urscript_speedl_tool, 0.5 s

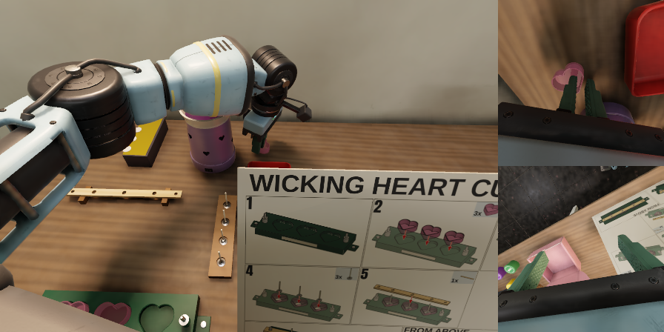R 437 142 -30, 0 100 0, -96 0 27, 110. L 24 428 455, -10 99 7, -48 1 -88, 14. Base. Head 16 48. Camera 451, 0 74 67, 100 0 0

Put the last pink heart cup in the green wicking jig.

speedl(in_tool([0.000, 0.000, 0.000, 0.00, 0.00, 0.00]), a=5) # right
rq_move(0) # right
speedl(in_tool([0.000, 0.000, 0.000, 0.00, 0.00, 0.00]), a=5) # left
rq_move(255) # left
set_base([0.000, 0.000, 0.000])
set_head([0.00, 0.00])
